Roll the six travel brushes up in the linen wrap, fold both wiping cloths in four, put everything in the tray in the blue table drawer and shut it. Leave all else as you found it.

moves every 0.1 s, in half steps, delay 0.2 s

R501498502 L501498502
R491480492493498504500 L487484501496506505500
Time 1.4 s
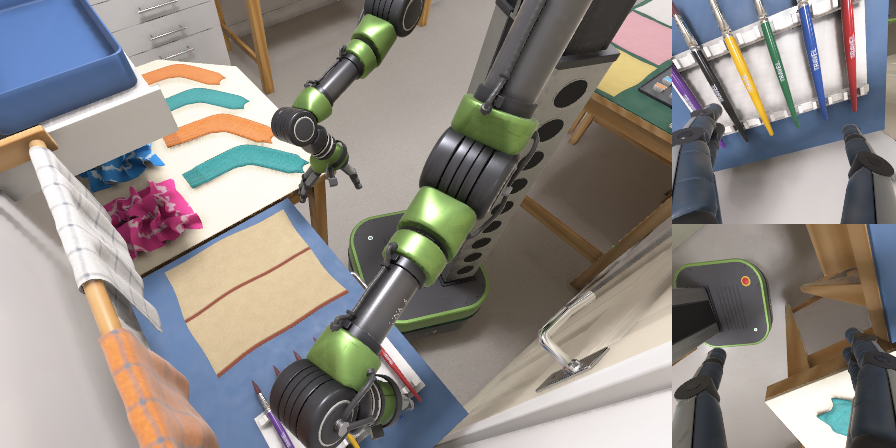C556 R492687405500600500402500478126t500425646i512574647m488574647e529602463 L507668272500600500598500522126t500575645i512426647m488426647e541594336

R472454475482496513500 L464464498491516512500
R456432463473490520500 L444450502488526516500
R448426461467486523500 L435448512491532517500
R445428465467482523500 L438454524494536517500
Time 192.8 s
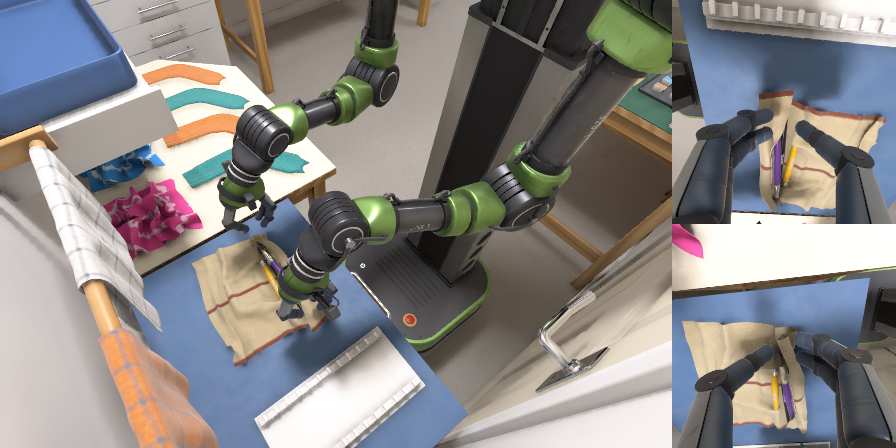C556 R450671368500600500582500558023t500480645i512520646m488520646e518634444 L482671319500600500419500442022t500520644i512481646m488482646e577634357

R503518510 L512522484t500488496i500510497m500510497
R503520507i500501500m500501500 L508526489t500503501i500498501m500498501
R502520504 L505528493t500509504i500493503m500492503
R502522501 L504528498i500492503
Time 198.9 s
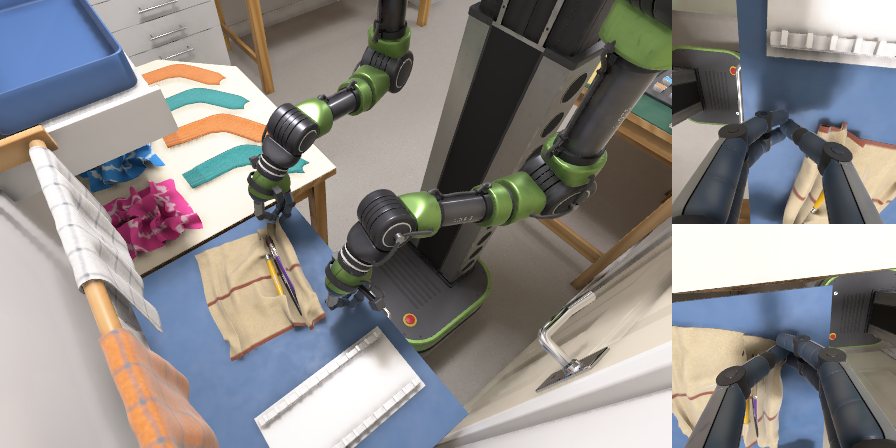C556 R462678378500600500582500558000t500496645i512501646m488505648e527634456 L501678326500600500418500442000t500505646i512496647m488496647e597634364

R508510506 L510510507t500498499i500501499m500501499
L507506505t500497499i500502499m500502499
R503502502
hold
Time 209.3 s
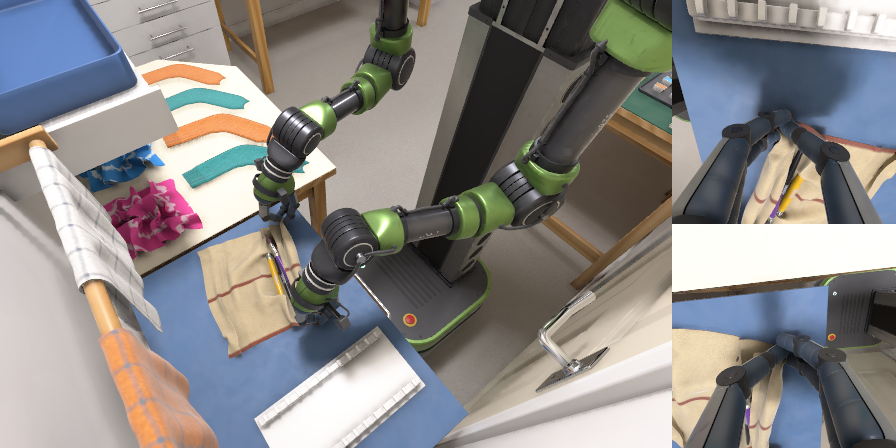C556 R463680379500600500582500558000t500496645i512501646m488505648e529634459 L486681319500600500418500442000t500504647i512499647m488492648e582634358

L502492501
L503486502
L505482503
L505480503
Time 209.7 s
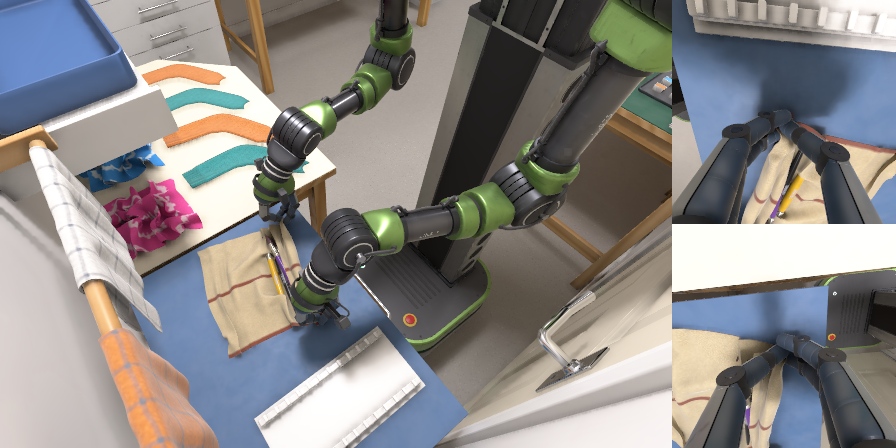C556 R463680379500600500582500558000t500496645i512501646m488505648e529634459 L486681320500600500419500442000t500504647i512499647m488492648e582634358

L505480503
L505480503
hold
hold
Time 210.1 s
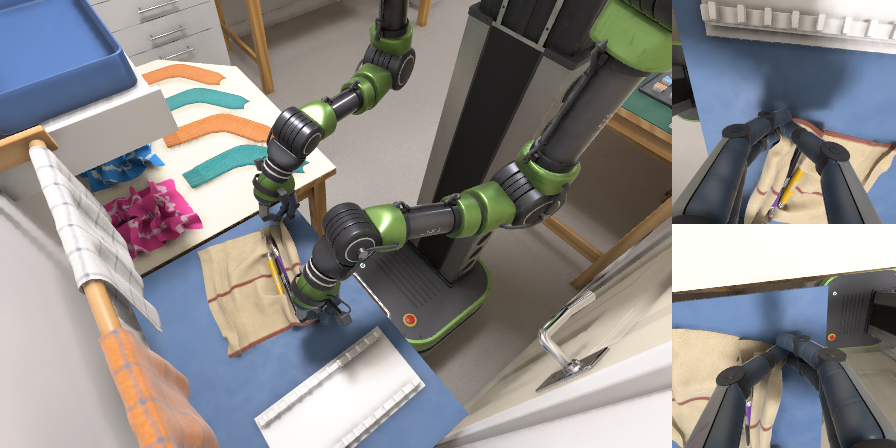C556 R463680379500600500582500558000t500496645i512501646m488505648e529634459 L487677320500600500419500442000t500504647i512499647m488492648e582634359

hold
hold
R502496501 L502496501
R500494500 L502494501
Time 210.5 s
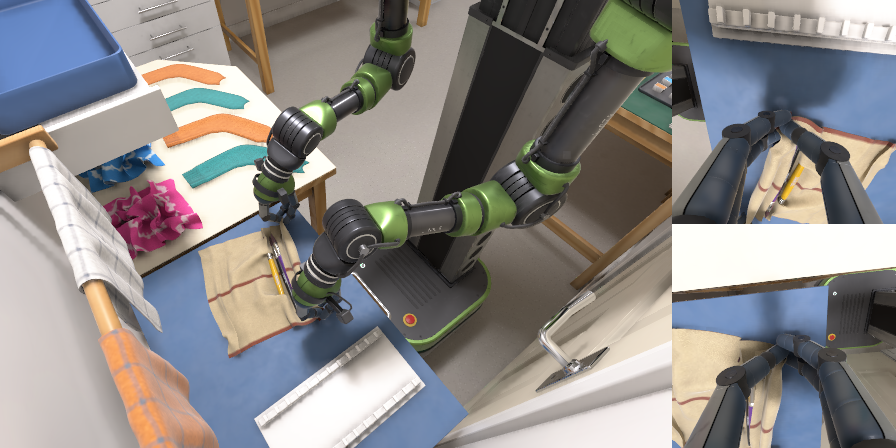C556 R463680379500600500582500558000t500496645i512501646m488505648e529634459 L487676320500600500418500442000t500504647i512499647m488492648e582634359

R498490499 L502490501
R496486499 L502488501
R496480499 L502484501
R494476498 L502482504
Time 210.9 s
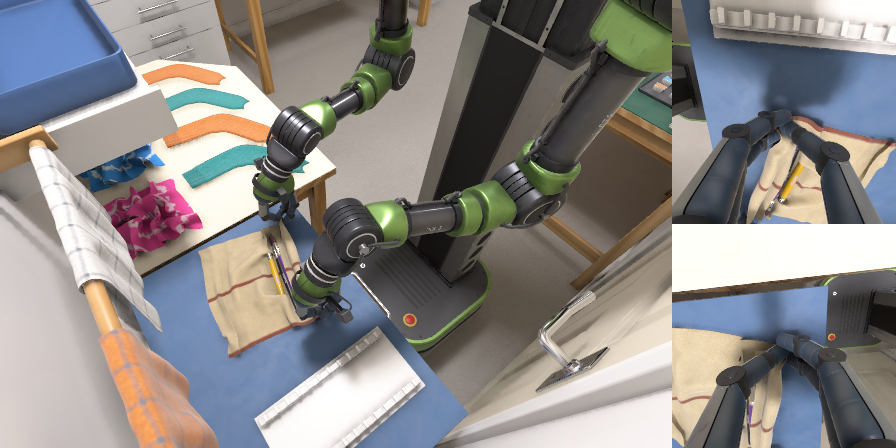C556 R463680379500600500582500558000t500496645i512501646m488505648e528634458 L487675320500600500419500442000t500504646i512499647m488492648e582634359

R494476498 L502480504
R494476498 L500480503
R494476498 L500480503
R492476497 L500482503
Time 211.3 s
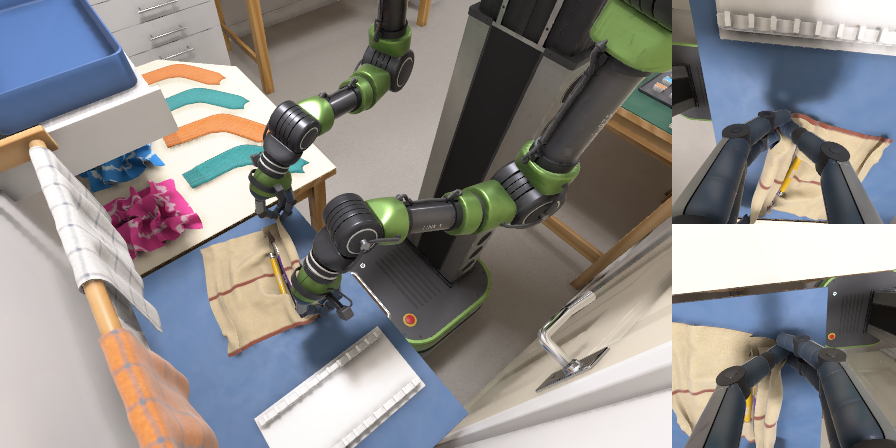C556 R462676378500600500582500558000t500496645i512501646m488505648e528634457 L487673321500600500418500442000t500504646i512499647m488492648e582634359

R492476497 L499482502
R492476497 L500480500
R492476497 L498480499
R491476496 L497480500
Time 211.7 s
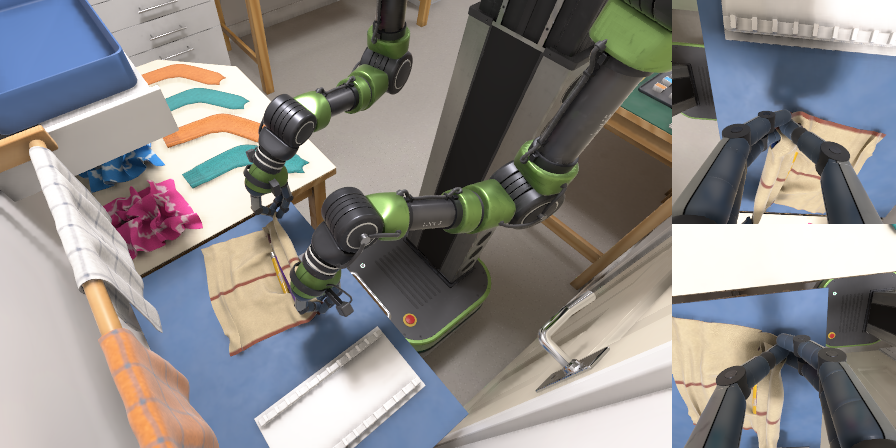C556 R460671378500600500582500558000t500496645i512501646m488505648e526634455 L487669321500600500418500442000t500504646i512499647m488492648e581634358

R492478497 L497482500
R492478497 L497482500
R491476496 L496480499
R491476496 L494480498
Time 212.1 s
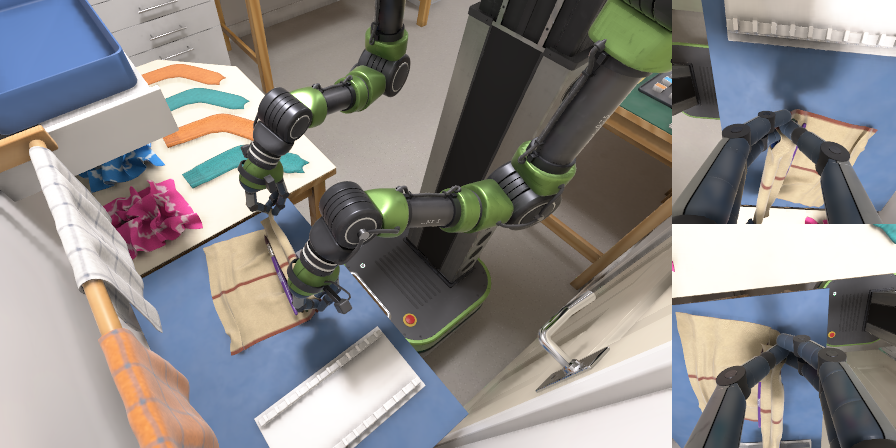C556 R459668377500600500582500558000t500496645i512501646m488505648e525634453 L486666321500600500419500442000t500504646i512499647m488492648e580634358

R491478496 L494480498
R491478496 L495482497
R491478496 L497482498
R491476496 L496482499
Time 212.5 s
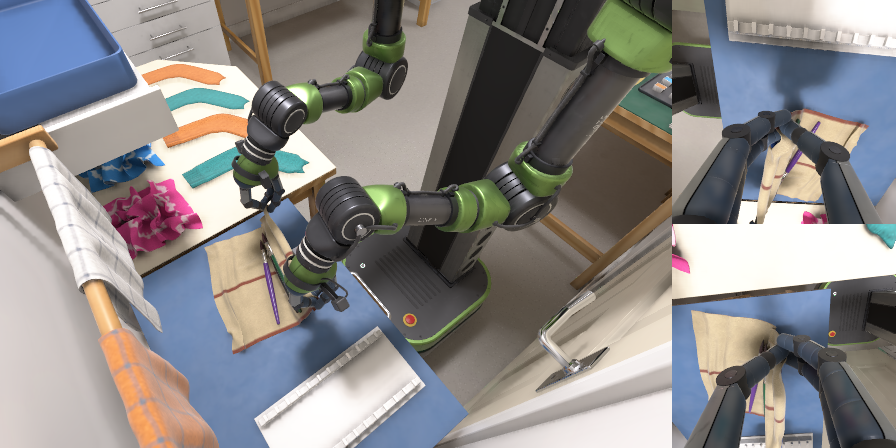C556 R457664376500600500582500558000t500496645i512501646m488505648e523634451 L485663320500600500419500442000t500504646i512499647m488492648e578634357

R491478499 L496480499
R490478497 L494480498
R491480496 L496482499
R492482497 L497486498
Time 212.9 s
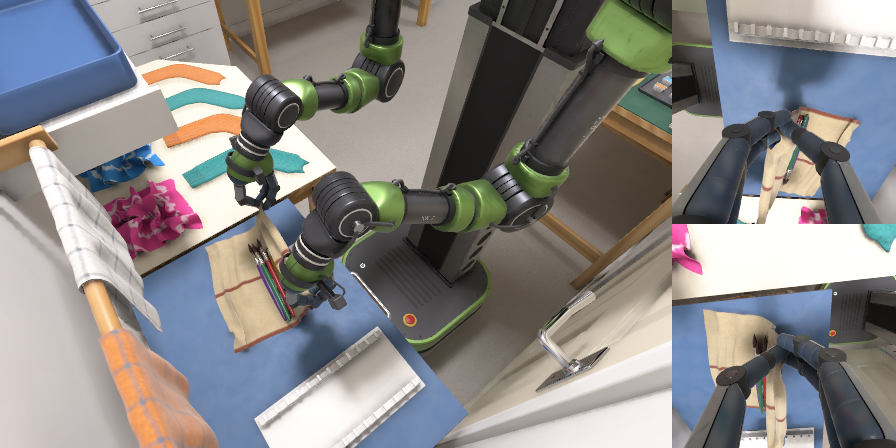C556 R455660375500600500582500558000t500496645i512501646m488505648e520634448 L484659320500600500419500442000t500504646i512499647m488492648e575633356

R497486498 L498490499
R498490499 L498492499
R500494500
hold
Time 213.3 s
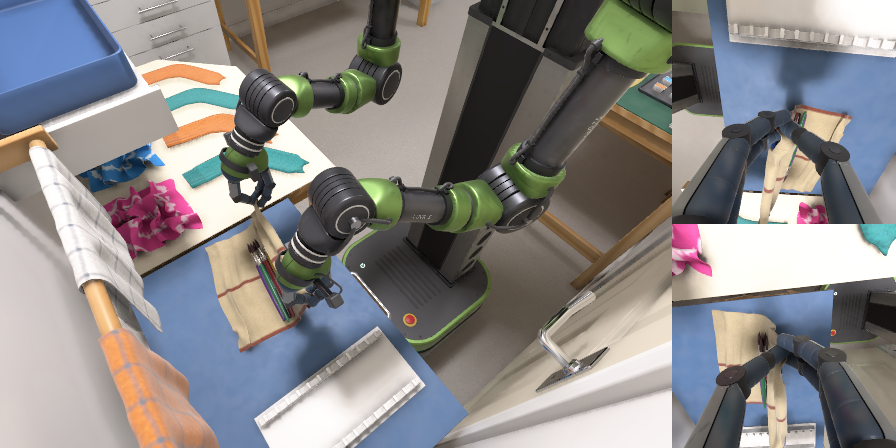C556 R453657374500600500582500558000t500496645i512501646m488505648e519634446 L483657319500600500419500442000t500504646i512499647m488492648e573633356

hold
R502498501 L502498501
hold
hold
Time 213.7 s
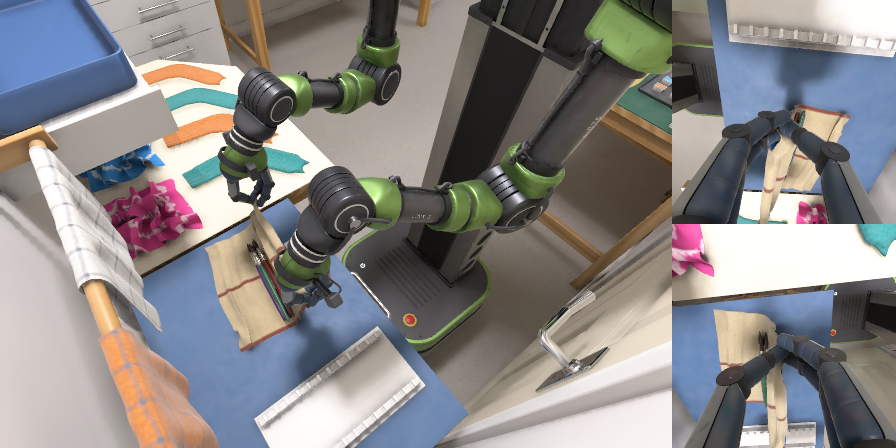C556 R453656374500600500582500558000t500496645i512501646m488505648e519634446 L483657319500600500418500442000t500504646i512499647m488492648e573633356

hold
hold
hold
hold
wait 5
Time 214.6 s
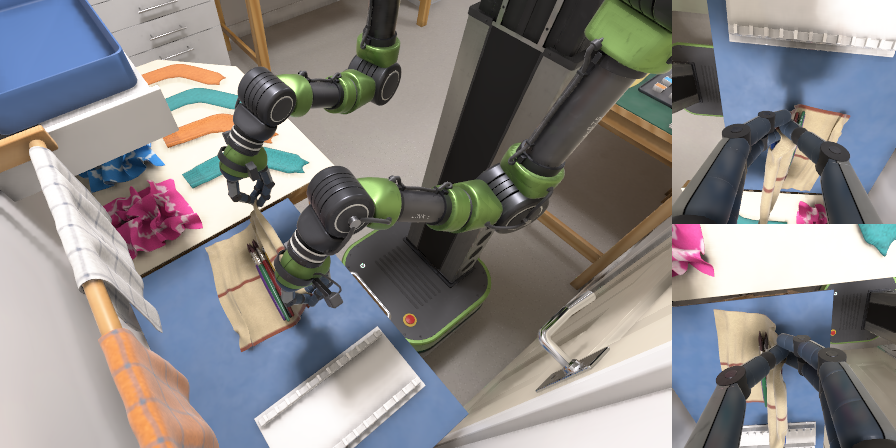C556 R453656374500600500582500558000t500496645i512501646m488505648e519634446 L483657319500600500419500442000t500504646i512499647m488492648e573633356

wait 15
R503500502 L503500502
R505502503 L505502503
R507506505499500502500 L508506506499500502500
R508510506 L513508506
R513514506498500503500 L516512509498500503500
R514516508498500503500 L517516510498500503500
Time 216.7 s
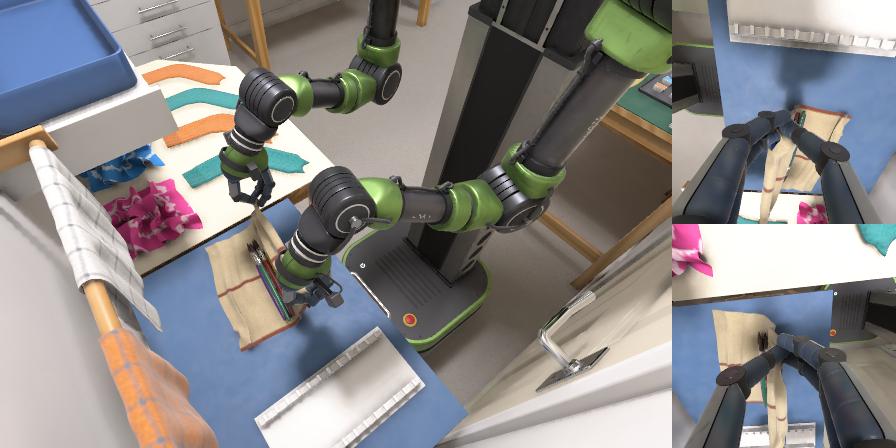C556 R453657375500600500582500558000t500496645i512501646m488505648e519634446 L483657320500600500419500442000t500504646i512499647m488492648e574633356

R516516509498500503500 L516518512498500503500
R513516509498500503500 L516518512498500503500
R513518509498500503500 L519518511498500503500
R514516508497500505500 L519518511497500505500
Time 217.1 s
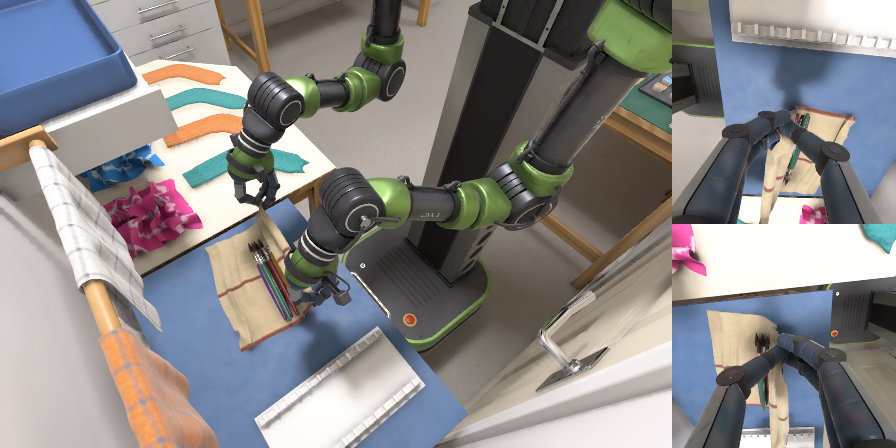C556 R455660376498600499582503558000t500496645i512501646m488505648e522634450 L486660321498600499419498442000t500504646i512499647m488492648e579634358

R516516509 L519518511
R516516509498500503500 L517516510498500503500
R514518508498500503500 L517516510498500503500
R514520508498500503500 L517518510498500503500
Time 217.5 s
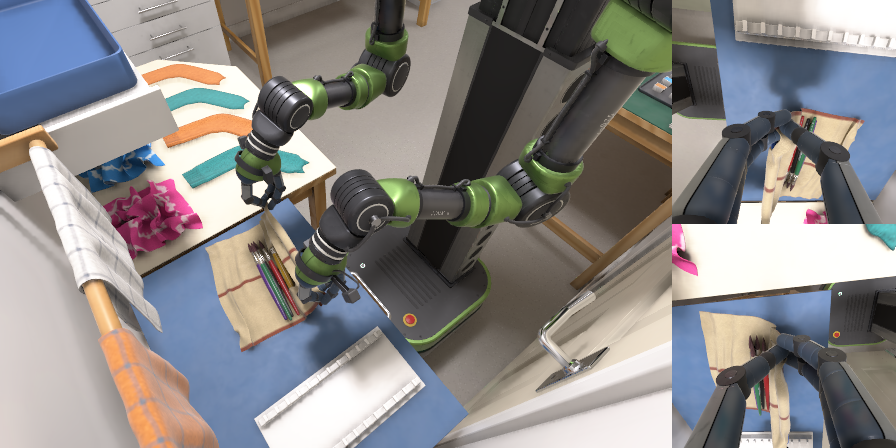C556 R458663377496600497581505558000t500496645i512501646m488505648e525634454 L489664323496600497419495442000t500504646i512499647m488492648e585634360

R514520508497500505500 L517520510498500503500
R515520510 L517518510497500505500
R515518510497500505500 L516518512
R516520509 L516518512498500503500
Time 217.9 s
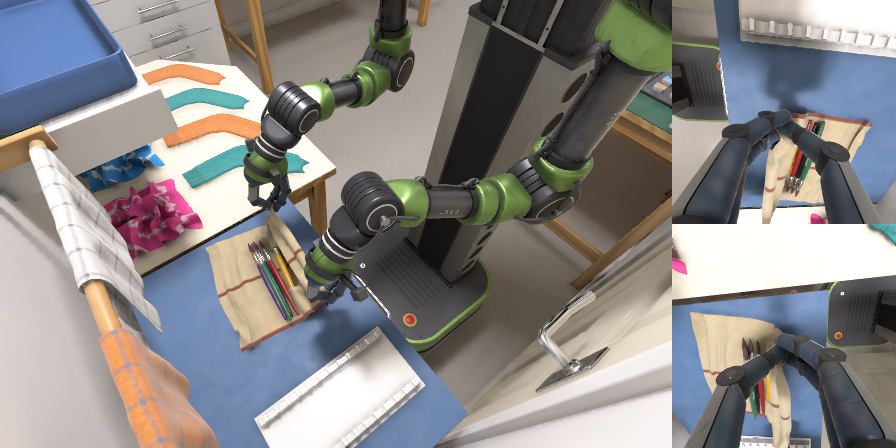C556 R460667378494600496581508558000t500496645i512501646m488505648e528634458 L492667325494600496419492442000t500504646i512499647m488492648e590634361

R516520509498500503500 L516520509498500503500
R514520508498500503500 L516520509498500503500
R514520508497500505500 L516520509497500505500
R516520509 L516518509
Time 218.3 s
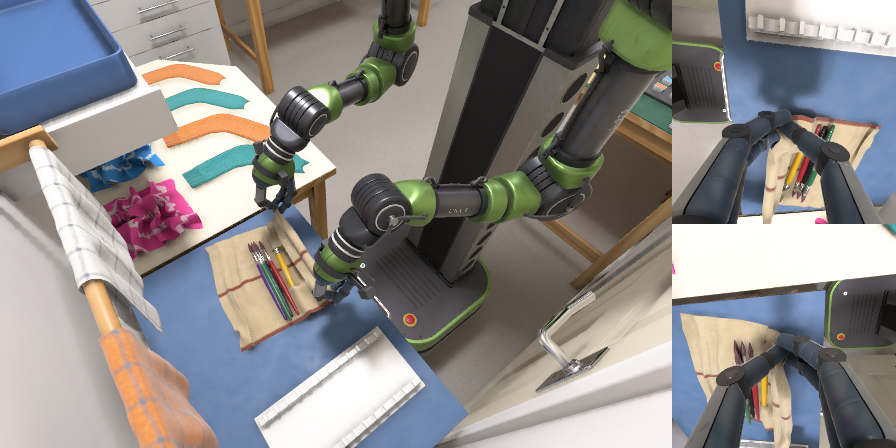C556 R462670380491599494581510558000t500496645i512501646m488505648e531633462 L494670326492599494419490442000t500504646i512499647m488492648e595634363

R516522509498500503500 L516518509498500503500
R516520509498500503500 L514518508498500503500
R516520509497500505500 L516518509497500505500
R516520509 L516518509
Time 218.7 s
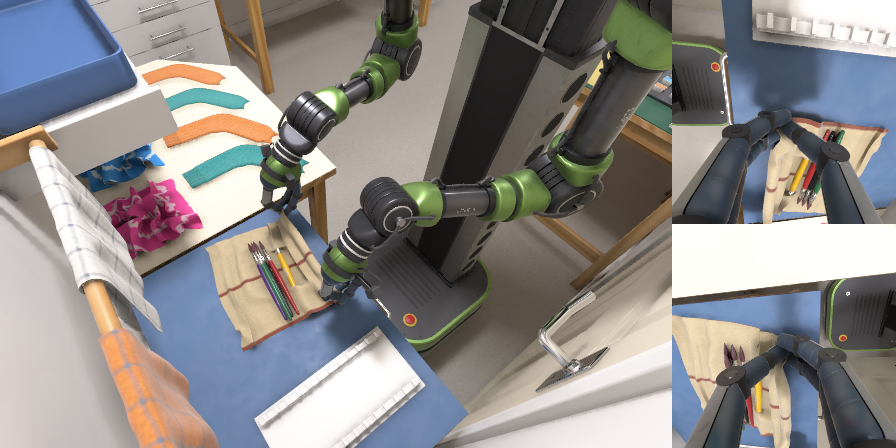C556 R465675381489599492581514557000t500496645i512501646m488505648e534632467 L497675328489599492419487442000t500504646i512499647m488492648e601633364

R513518509498500503500 L514516508498500503500
R513516506 L513514506498500503500
R509512504498500503500 L509510504
R505508503 L505508503
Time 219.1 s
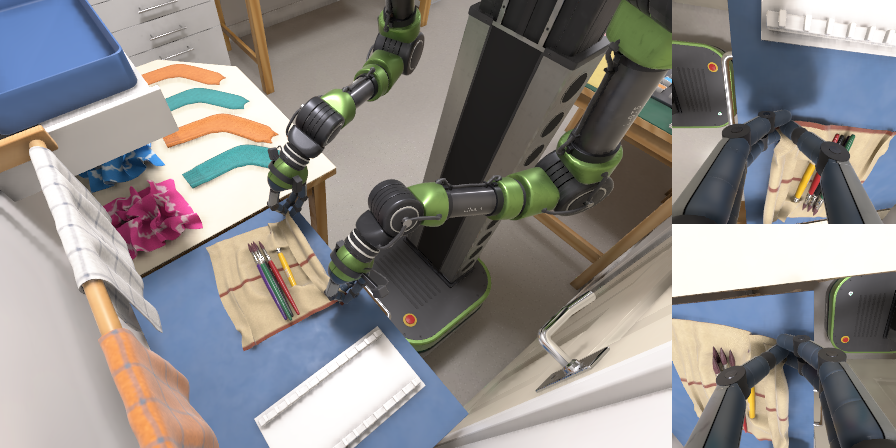C556 R467678383487599491581516557000t500496645i512501646m488505648e535631470 L499678329487599491420484443000t500504646i512499647m488492648e604632364

R503504502 L503504502
hold
R502500501
hold
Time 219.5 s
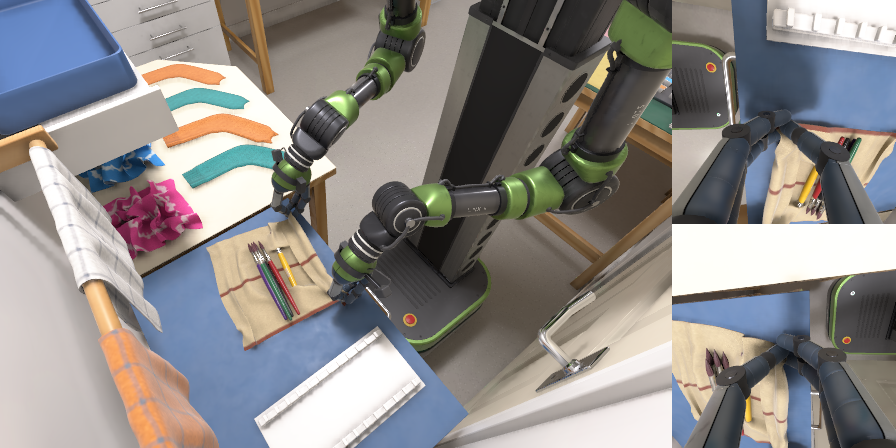C556 R468680383486598490580518557000t500496645i512501646m488505648e536631472 L500679330486599490420483443000t500504646i512499647m488492648e606632365

hold
Rt500513493i500491495m500487493 Lt500485491i500510495m500514493
Rt500499498i500504499m500500497 Lt500497496i500498498m500504496
Rt500484500i500513500m500513499 Lt500512498i500487499m500492498
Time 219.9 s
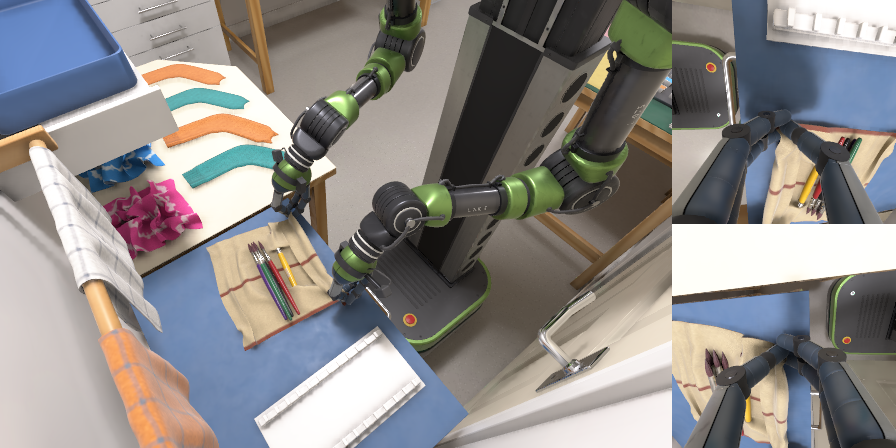C556 R468680383486598490580518557000t500496645i512501646m488505648e536630472 L500679330486599490420483443000t500504646i512499647m488492648e606632365

Rt500480501i500517500m500517499 Lt500515499i500483500m500488499
Rt500479501i500519501m500519500 Lt500518500i500484501m500486500
Rt500489500m500511500 Lt500510501m500492501
Rt500496500m500505500 Lt500504501
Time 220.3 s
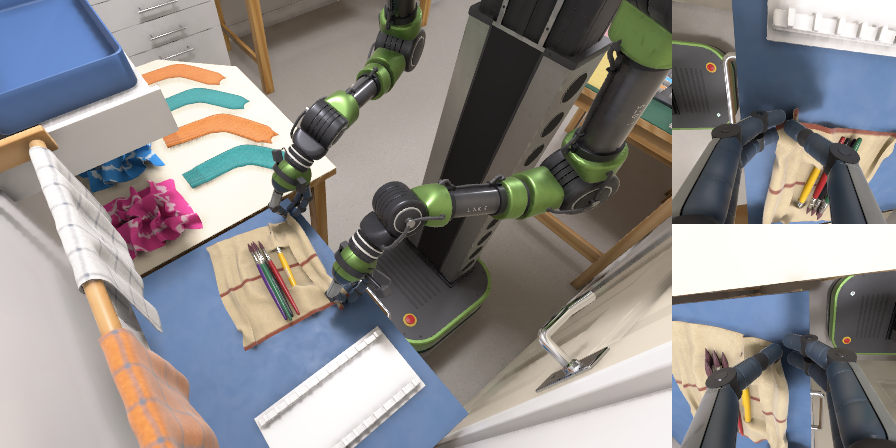C556 R468680383486598490580518557010t500485645i512511646m488514646e536630472 L500679330486599490420483443007t500512644i512490645m488487646e606632365

Rm500501500
Rt500501500 Lt500499500m500501500
hold
hold
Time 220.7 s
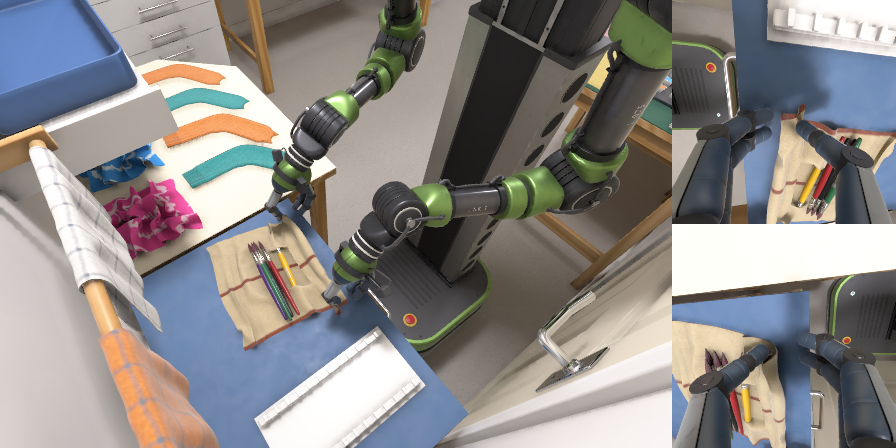C556 R468680383486598490580518557033t500474645i512523647m488524646e536630472 L500679330486599490420483443025t500522646i512480646m488479647e606632365

R502494501501500498500 L502494501
R502486501502500497500 L502488501502500497500
R500476500503500495500 L500478500503500495500
R500468500505500493500 L497470500506500492500
R495464497506500492500 L489464505506500492500
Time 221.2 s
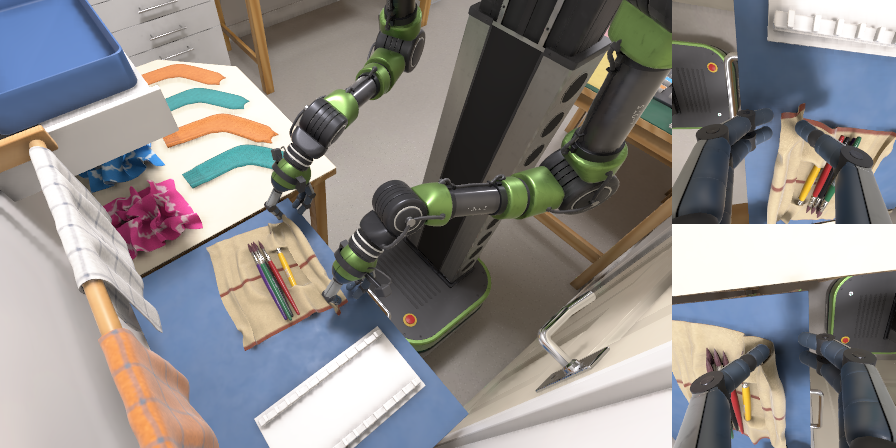C556 R468679383487599491581516557032t500475645i512524647m488524646e536631472 L500678330487599491420484443024t500521645i512480646m488480647e606632365

R490464493507502490500 L479464509507502490500
R484472488507504490500 L467474516506504492500
R482482484506504492500 L459486520505504493500
R480492483503504495500 L454494524503504495500
